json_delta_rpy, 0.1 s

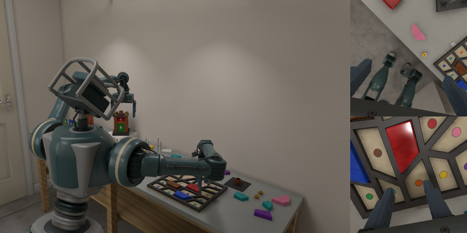R 501 -346 71, -1 0 -100, 96 -27 -1, 45. L 477 149 375, 0 0 -100, 35 -94 0, 110. Base. Camera -685 -741 764, 87 42 -26, 45 -89 4

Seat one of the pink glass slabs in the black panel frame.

{"base": {"forward": 1.1, "left": -1.1, "turn_left": 0.1}}
